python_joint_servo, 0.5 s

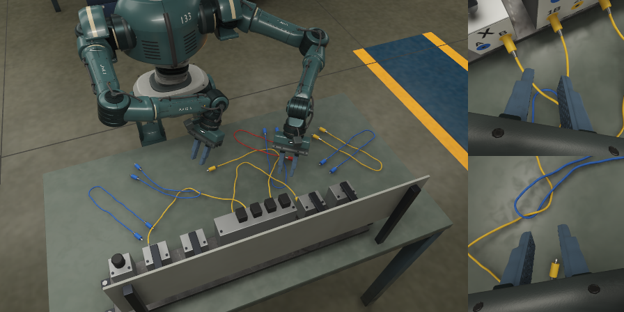R joints 85 1 -103 94 70 -104 152, 411 -11 116, 26 -43 -87, -85 -53 1, 28. L joints 69 55 -78 94 75 -56 3, 561 239 121, 40 -29 -87, -60 -80 -2, 28. Torso joints 483. Base. Camera 1151 -148 1056, -59 21 -78, 34 94 0
right.servo_j([1.478, 0.017, -1.801, 1.636, 1.227, -1.814, 2.650])
right.gripper.move(0.028)
left.servo_j([1.198, 0.955, -1.363, 1.649, 1.312, -0.975, 0.045])
left.gripper.move(0.028)
torso.move(0.483)
base.move(0.000, 0.000, 0.000)

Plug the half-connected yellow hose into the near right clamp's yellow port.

right.servo_j([1.354, -0.305, -1.833, 1.197, 1.327, -1.824, 2.896])
left.servo_j([1.171, 1.100, -1.268, 1.490, 1.835, -1.214, -1.052])
